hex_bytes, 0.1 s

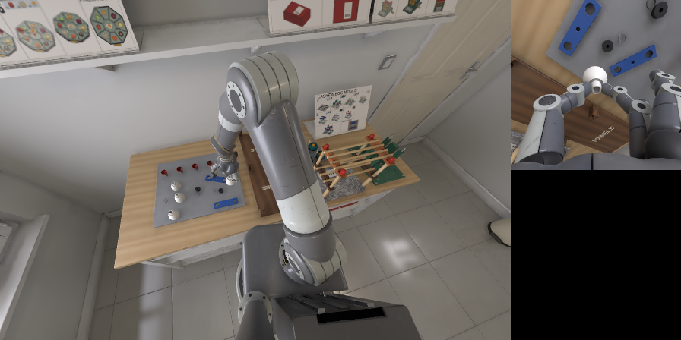R -136 776 462, -4 100 4, -76 -6 64, 14, tips 0 -19 175, 30 97 175, 0 18 177, -30 94 176. Base. Head -5 57. Camera 922, 0 84 54, 100 0 0

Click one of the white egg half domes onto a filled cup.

6E979D7D2800800800FF6800800800800800800800800800800800800800800800800800
